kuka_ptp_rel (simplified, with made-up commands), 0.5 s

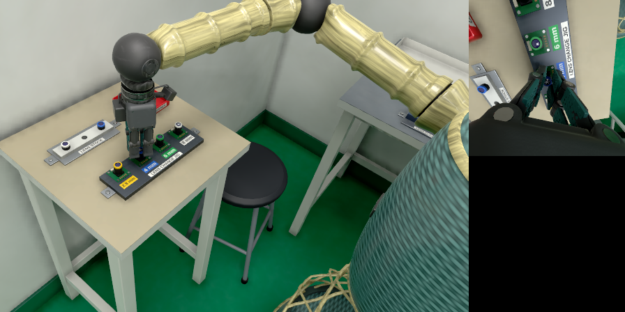R joints 100 9 88 91 99 89 -157, 692 203 855, 1 0 -100, -85 53 0, 13. Torso joints 453. Base. Camera 230 625 1480, 33 -63 -71, -80 -59 15

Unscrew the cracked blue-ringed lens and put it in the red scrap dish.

PTP_REL {A1 1.54, A2 -0.07, A3 -1.67, A4 -0.11, A5 1.61, A6 -1.35, A7 35.99}
GRIP(24.6)
SET_torso({t1 -1.8})
